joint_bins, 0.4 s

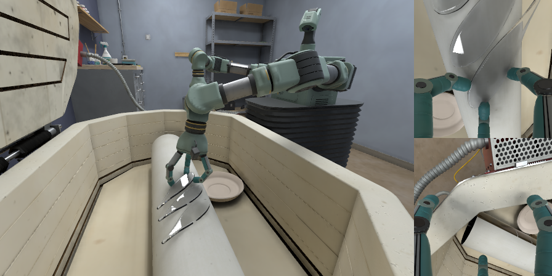R joints 100 33 -91 94 -119 115 114, 520 -158 375, 0 0 -100, 0 100 0, 142, tips 0 -82 147, 71 41 147, -71 41 147. L joints 96 33 -118 57 -99 74 24, 670 338 243, 18 5 -98, 91 36 19, 51, tips 0 49 147, 24 -13 132, -22 -11 131. Torso joints 28. Camera 751 852 555, -25 -91 -33, -96 26 1

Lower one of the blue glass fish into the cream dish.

128 128 128 128 128 128 128 255 128 128 128 128 128 128 128 128 128 148 130 122 153 120 144 160 65 128 127 128 127 128 127 129 127 127 128
